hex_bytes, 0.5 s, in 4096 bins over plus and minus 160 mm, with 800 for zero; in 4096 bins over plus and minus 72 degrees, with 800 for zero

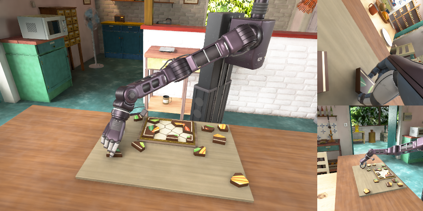R -142 469 519, -26 97 2, -7 0 -100, 22, tips 12 15 104, 13 63 105, 5 36 62, -8 33 56, -18 33 50. Base. Camera 497, 2 48 88, 100 -4 0

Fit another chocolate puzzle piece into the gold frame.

7FE7FF7F9800800800F0B80B86B7ED80D7917EC8018007C08008007D88057FC7CF800800800
